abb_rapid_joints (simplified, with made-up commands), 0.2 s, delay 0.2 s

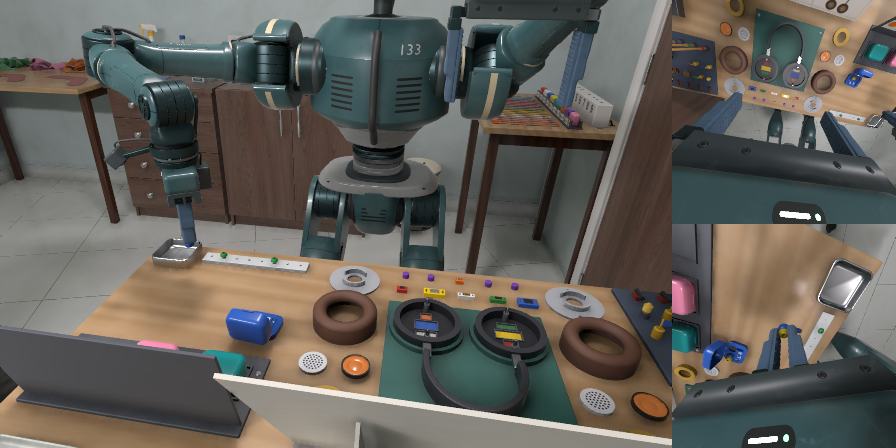R joints 102 60 -105 111 -86 84 -71, 426 -269 911, 1 0 -100, -85 -53 0, 12. L joints 136 26 -118 72 -50 99 -141, 494 175 1168, 0 0 -100, 0 -100 0, 110. Torso joints 342. Base. Camera 1017 75 1268, -87 -15 -47, -17 99 1
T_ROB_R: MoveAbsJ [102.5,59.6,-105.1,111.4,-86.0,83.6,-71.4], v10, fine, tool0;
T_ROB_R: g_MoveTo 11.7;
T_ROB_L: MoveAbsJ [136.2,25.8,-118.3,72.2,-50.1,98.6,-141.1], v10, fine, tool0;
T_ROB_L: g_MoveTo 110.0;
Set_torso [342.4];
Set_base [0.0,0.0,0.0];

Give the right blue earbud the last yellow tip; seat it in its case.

T_ROB_R: MoveAbsJ [104.3,47.3,-103.6,102.4,-81.4,85.2,-67.0], v300, fine, tool0;
T_ROB_R: g_MoveTo 5.2;
T_ROB_L: MoveAbsJ [136.3,25.8,-118.3,72.2,-50.1,98.7,-141.1], v10, fine, tool0;
